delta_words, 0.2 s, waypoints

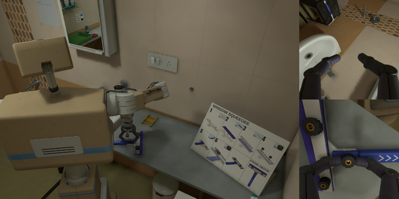R -136 1056 1047, 0 100 0, -100 0 4, 20, tips 0 -20 130, 0 17 131. L -721 806 1180, -18 51 84, -50 -78 37, 35, tips 0 26 146, 0 -26 146. Base. Camera 1076, 0 57 82, 100 1 0

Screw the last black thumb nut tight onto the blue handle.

R right 1 close 1t500499501i500501500 L right 0 close 1t500500500i500500500 B500500500
